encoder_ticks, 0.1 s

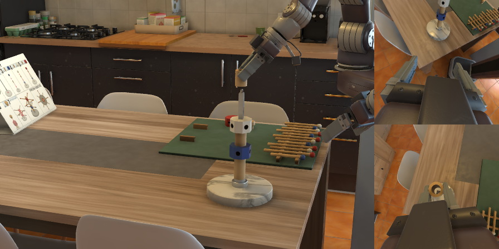R joints -20 15 19 101 111 -31 -78, 551 -125 1115, 61 -29 -74, -42 -91 0, 33. L joints 28 40 27 62 -136 -79 47, 515 260 1041, 8 -74 -67, -100 -9 -1, 94. Torso joints 761. Base. Camera 1432 1230 1445, -44 -85 -29, -89 46 -1
1824,2219,2269,3193,3316,1700,1158,33,2370,2508,2353,2748,506,1155,2579,94,761,0,0,2048

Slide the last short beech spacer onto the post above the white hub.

1823,2229,2284,3198,3270,1709,1211,23,2370,2519,2357,2744,507,1163,2571,94,770,0,0,2048
